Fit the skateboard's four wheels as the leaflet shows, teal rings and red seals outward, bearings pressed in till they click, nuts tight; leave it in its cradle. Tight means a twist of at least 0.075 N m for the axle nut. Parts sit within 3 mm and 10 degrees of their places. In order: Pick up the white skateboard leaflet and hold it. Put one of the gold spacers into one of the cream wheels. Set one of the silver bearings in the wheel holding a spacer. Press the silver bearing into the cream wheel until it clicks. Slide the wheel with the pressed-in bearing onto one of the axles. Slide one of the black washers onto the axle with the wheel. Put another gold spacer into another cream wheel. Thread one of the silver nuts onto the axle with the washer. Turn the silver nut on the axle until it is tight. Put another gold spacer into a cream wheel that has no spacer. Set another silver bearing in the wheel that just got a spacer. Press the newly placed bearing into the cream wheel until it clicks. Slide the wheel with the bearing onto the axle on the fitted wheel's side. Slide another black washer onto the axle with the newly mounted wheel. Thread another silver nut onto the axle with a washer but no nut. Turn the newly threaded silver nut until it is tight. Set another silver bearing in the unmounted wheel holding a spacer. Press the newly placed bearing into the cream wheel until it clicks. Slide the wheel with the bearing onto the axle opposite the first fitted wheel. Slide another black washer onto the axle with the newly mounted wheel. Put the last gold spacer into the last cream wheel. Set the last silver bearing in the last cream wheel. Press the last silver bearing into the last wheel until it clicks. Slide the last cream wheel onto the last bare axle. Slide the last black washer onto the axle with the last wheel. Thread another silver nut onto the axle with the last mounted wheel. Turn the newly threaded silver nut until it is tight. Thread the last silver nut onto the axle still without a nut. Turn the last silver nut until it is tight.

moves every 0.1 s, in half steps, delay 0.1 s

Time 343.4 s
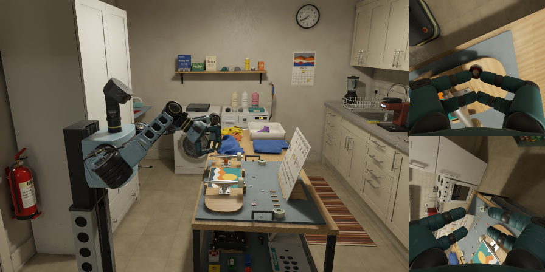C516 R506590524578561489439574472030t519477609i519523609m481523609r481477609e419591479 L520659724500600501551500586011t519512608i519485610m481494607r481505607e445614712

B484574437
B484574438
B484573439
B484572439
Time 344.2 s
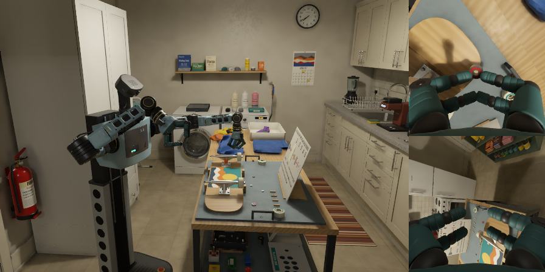C516 R476590546570561463433574495030t519477609i519523609m481523609r481477609e378591533 L557659730500600501577500563011t519512609i519486609m481494607r481505607e482614744

B486564446
B486562447
B487560450
B487557452
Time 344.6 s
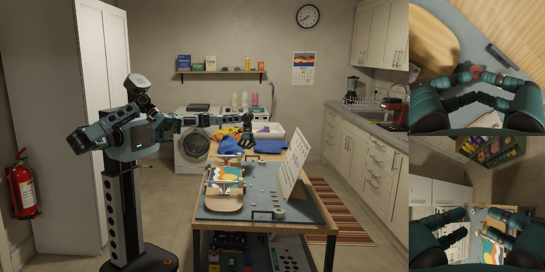C516 R465590559563561453433574505030t519477609i519523609m481523609r481477609e366591561 L573659728500600501586500551011t519512609i519486609m481494607r481505607e501614753

B487555454
B488552456
B489549459
B489545462
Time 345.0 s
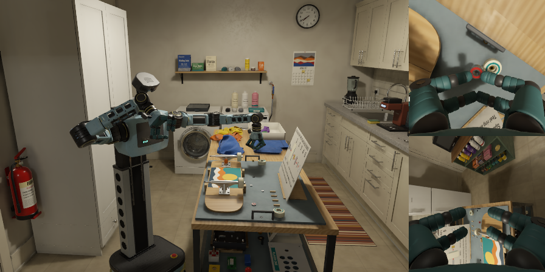C516 R458590571557561445434574513030t519477609i519523609m481523609r481477609e360591585 L586659725500600501592500540011t519512609i519486609m481494607r481505607e518614759

B490542464
B491538467
B492535470
B492531474
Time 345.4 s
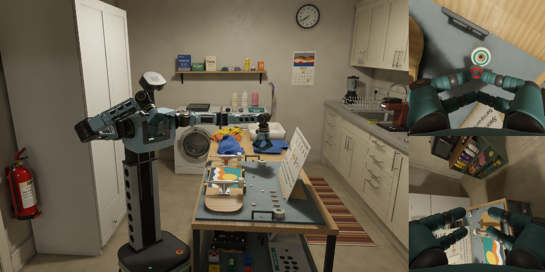C516 R454590580551561440435574520030t519477609i519523609m481523609r481477609e358591603 L596659721500600501595500531011t519512609i519486609m481494607r481505607e532614761

B493528477
B494524480
B495520483
B495515486
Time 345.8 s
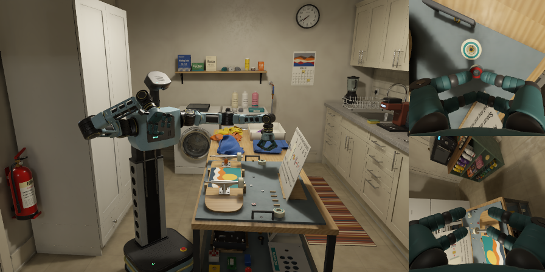C516 R452590586548561437437574524030t519477609i519523609m481523609r481477609e357591615 L602659718500600501597500525011t519512609i519486609m481494607r481505607e540614762

B496512490
B498508493
hold
hold
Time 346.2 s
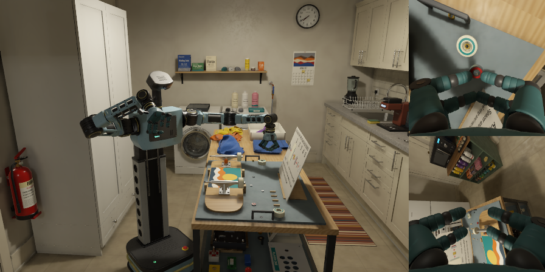C516 R450590588546561436437574525030t519477609i519523609m481523609r481477609e357591619 L604659717500600501597500523011t519512609i519486609m481494607r481505607e543614763

hold
hold
hold
hold
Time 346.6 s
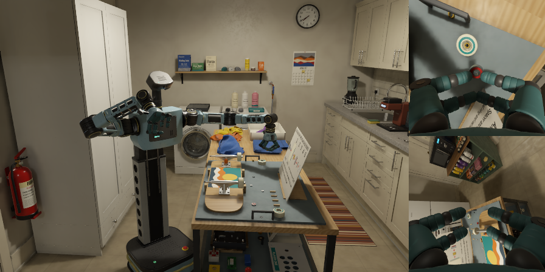C516 R450590588546561436437574525030t519477609i519523609m481523609r481477609e357591619 L604659716500600501597500523011t519512609i519486609m481494607r481505607e543614763

hold
hold
hold
L487506508500502500500
L477516515500504500500
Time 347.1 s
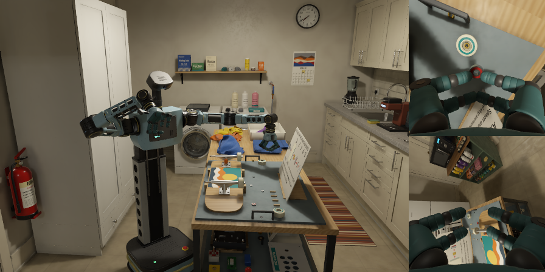C516 R450590588546561436437574525030t519477609i519523609m481523609r481477609e357591619 L604659717500600501597500522011t519512609i519486609m481494607r481505607e543614763

L464528526500508500500
L458534531497510500500
L459534530497508500500
L466528523499506502500
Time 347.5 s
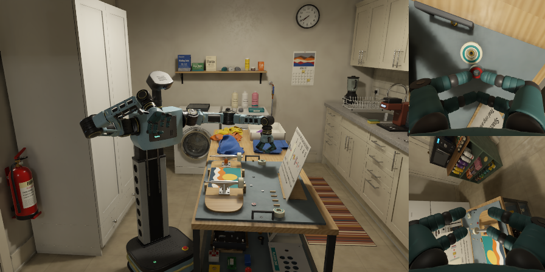C516 R450590588546561436437574525030t519477609i519523609m481523609r481477609e357591619 L598665721501600500598499518011t519512609i519486609m481494607r481505607e541614772

L478516514499504502500
hold
hold
L496498502
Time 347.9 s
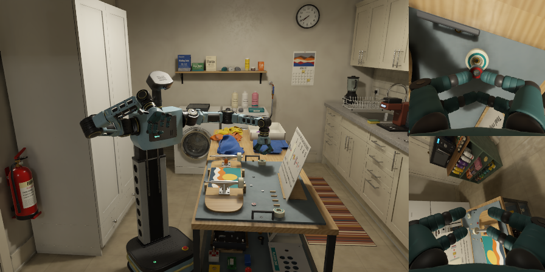C516 R451590588546561436437574525030t519477609i519523609m481523609r481477609e357591619 L595667723500600500599500516011t519512609i519486609m481494607r481505607e539613775

Lt500496498
hold
L497504500
L499516502
L499532502
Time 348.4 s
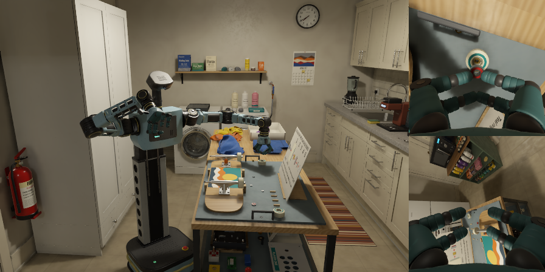C516 R450590588546561436437574525030t519477609i519523609m481523609r481477609e357591619 L595667723500600500599500516011t519513610i519487608m481494607r481505607e539613776

L499546502
L499548502
L499542502
L499530502t500494496i500508495
